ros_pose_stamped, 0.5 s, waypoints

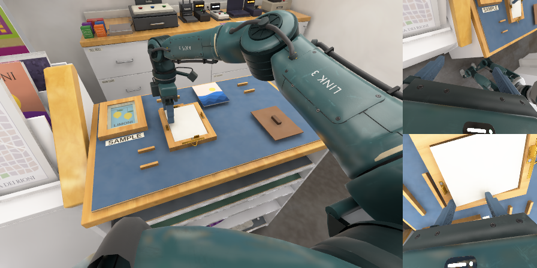R 595 -85 46, -9 7 -99, -100 1 9, 67. L 386 389 184, 21 -55 -81, -57 -74 36, 110. Base. Head -20 46. Camera 105 -28 440, 65 -24 -72, -34 -94 0
right_pose: {position: {x: 0.5946, y: -0.0850, z: 0.0457}, orientation: {x: 0.702, y: -0.710, z: -0.056, w: 0.006}}
right_gripper: {position: 0.0672}
left_pose: {position: {x: 0.3856, y: 0.3887, z: 0.1844}, orientation: {x: 0.915, y: -0.260, z: 0.184, w: 0.249}}
left_gripper: {position: 0.1100}
base: {forward: 0.0000, left: 0.0000, turn_left: 0.000}
head: {pan: -0.349, tilt: 0.801}

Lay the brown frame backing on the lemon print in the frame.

right_pose: {position: {x: 0.6008, y: -0.0857, z: 0.0733}, orientation: {x: 0.702, y: -0.710, z: -0.055, w: 0.005}}
left_pose: {position: {x: 0.3858, y: 0.3886, z: 0.1846}, orientation: {x: 0.915, y: -0.260, z: 0.184, w: 0.249}}
